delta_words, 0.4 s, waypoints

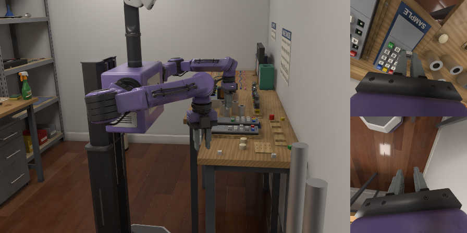R 79 447 1141, 0 100 0, 98 0 19, 28. L 265 486 1817, 0 100 1, -23 -1 97, 15. Base. Camera 589, -1 29 96, 100 3 0

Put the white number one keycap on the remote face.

R away 1 tipaway 0 open 1 L right 50 down 11 near 119 ccw 54 close 14 B501500500
